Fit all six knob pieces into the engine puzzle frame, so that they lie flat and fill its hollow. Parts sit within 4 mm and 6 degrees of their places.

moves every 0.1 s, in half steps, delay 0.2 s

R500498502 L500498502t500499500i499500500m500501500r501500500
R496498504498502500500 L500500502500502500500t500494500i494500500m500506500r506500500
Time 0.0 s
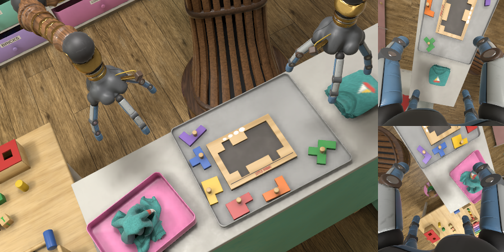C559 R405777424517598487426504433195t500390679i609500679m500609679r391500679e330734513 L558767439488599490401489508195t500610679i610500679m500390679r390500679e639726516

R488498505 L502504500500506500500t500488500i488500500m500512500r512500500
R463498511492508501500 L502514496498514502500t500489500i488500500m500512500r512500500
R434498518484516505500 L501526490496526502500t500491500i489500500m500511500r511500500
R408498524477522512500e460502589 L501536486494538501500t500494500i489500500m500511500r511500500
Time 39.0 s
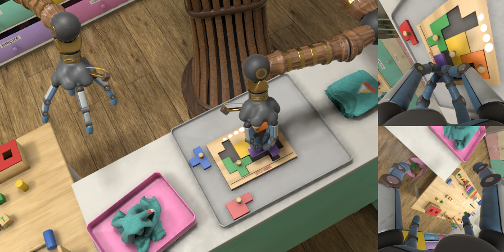C559 R367777431484591463413468461195t500390679i609500679m500609679r391500679e320729542 L507828414500591458429530564011t500514678i516500679m500484680r485500678e603777482

L502530502e500514504
L502526502e498510502
L502520502e498510502
L502514502
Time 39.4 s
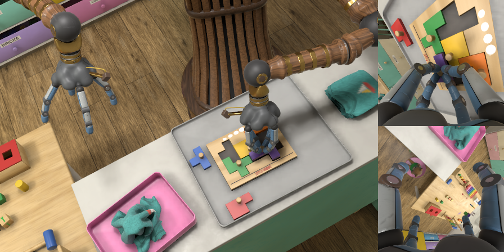C559 R367777431484591463413468461195t500390679i609500679m500609679r391500679e320729542 L507836415500591458429530564011t500514678i516500679m500484680r485500678e604781483

L502510502498502500500
L502506502
L502504500
Lt500489494m502528483r521496487
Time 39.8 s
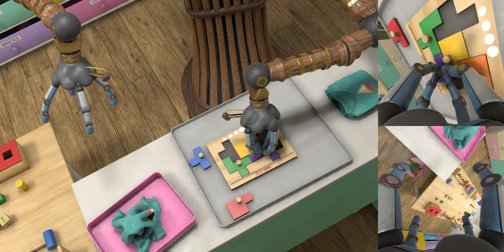C559 R367777431483591463413468461195t500390679i609500679m500609679r391500679e320729542 L507839415500590457429530564011t500514678i516500679m500484680r485500678e604783484

L502500502
hold
hold
Lt500492495i483496490m501521487r516496490
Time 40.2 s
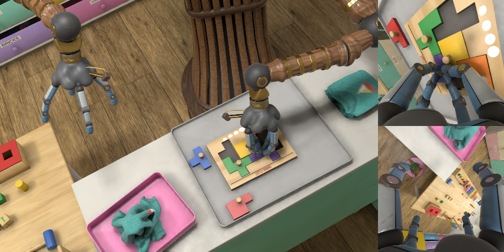C559 R367777431483591463413468461195t500390679i609500679m500609679r391500679e320729542 L507839414500590457429530564011t500514678i516500679m500484680r485500678e604783484

Lt500497498i494499497m501508496r506499497
Lt500501500i501500500m500499500r499500500
Lt500501500i501500500m500499500r499500500
Lt500502500i501500500m500498500r498500500
Lt500503500i502500499m500498499r498500499
Lt500507500i505500499m500494499r494500500
Lt500511501i508499499m500493499r491500500
Lt500511501i505500500m500495499r492500501
Lt500511503r492500502
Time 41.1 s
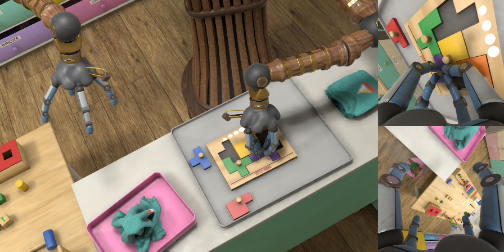C559 R367777431483591463413468461195t500390679i609500679m500609679r391500679e320729542 L507840414500590457429530564018t500518677i520501678m500480680r482500678e604783484

Lt500509503r494500502
L500494502
L500484500t500507504r495500502
L500466500t500505503r500500501
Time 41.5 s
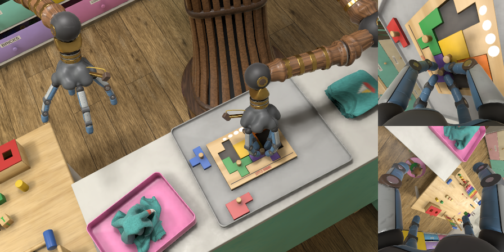C559 R367777431483591463413468461195t500390679i609500679m500609679r391500679e320729542 L507839414500590457429530564030t500524677i525500678m500475679r476500678e604783484

L494450501500502500500t500497500r502500500e495472488
L472456502500508500500t500494498r503500499e482472480
L448474502500516500500e466482475
L424488501502522500500t500497499e448490469
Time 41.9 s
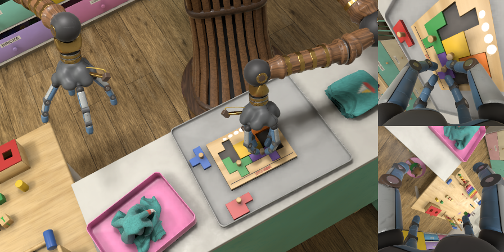C559 R367777431483591463413468461195t500390679i609500679m500609679r391500679e320729542 L507832414499590457430530564036t500531680i525500678m500475679r473500680e603779483

L407494502500526500500r501500500e440494469
L399498503500528500500e434494468
L399500503500530500500e432492470
L400498501500530502500e432494474
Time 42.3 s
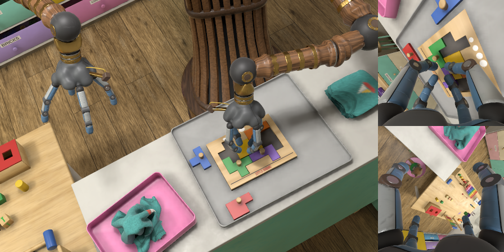C559 R367777431483591463413468461195t500390679i609500679m500609679r391500679e320729542 L490829414493591458441530575031t500525679i525500678m500475679r474500679e593776476

L402498502500530502500e434498478
L411506502500528502500e437502483
L426512502498522502500e445504487
L454512502498514502500e462506493
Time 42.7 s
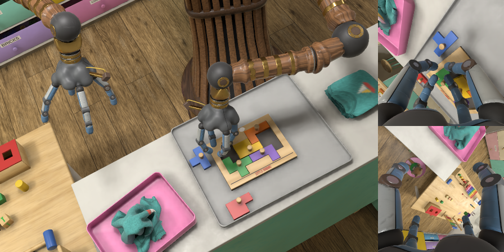C559 R367777431483591463413468461195t500390679i609500679m500609679r391500679e320729542 L467829414484591462460529587031t500525679i525500678m500475679r475500679e578774470

L478508502500508502500
hold
L502498502
L502498502
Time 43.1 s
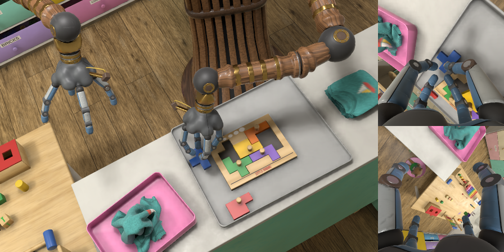C559 R367777431483591463413468461195t500390679i609500679m500609679r391500679e320729542 L455832414480591464470529591031t500525679i525500678m500475679r475500679e569775468

hold
L502500502
L502506504
L504514504
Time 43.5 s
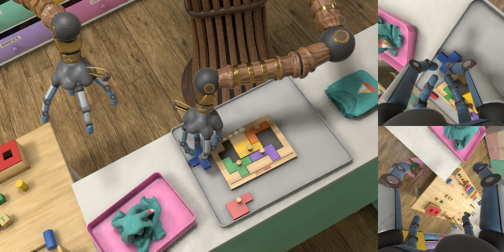C559 R367777431483591463413468461195t500390679i609500679m500609679r391500679e320729542 L455832414479591464470529591031t500525679i525500678m500475679r475500679e569775468

L504528504
L502536504
L502532502e496516504
L502518502e496502500
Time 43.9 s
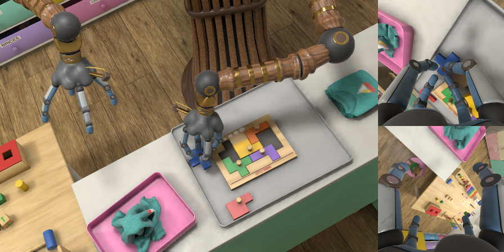C559 R367777431483591463413468461195t500390679i609500679m500609679r391500679e320729542 L455837414479591464470529591030t500525679i525500678m500475679r475500679e570778469

L502508502e496502500
hold
hold
Lt500502502
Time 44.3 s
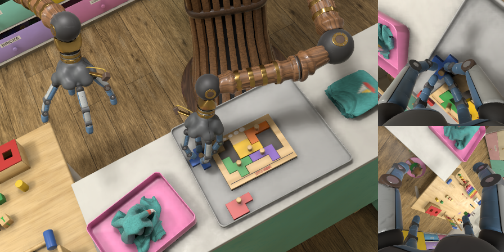C559 R367777431483591463413468461195t500390679i609500679m500609679r391500679e320729542 L455841414479591464470529591029t500523678i525500678m500475679r475500679e570779469

Lt500500501i498500500m500503500r503500500
Lt500497501i496500500m500505500r505500500
Lt500497501r505500500
Lt500497501i496500501m500505500r506500500
Lt500496501i496500501m500505500r501500500
Lt500501500i495500500m500505500r500500499
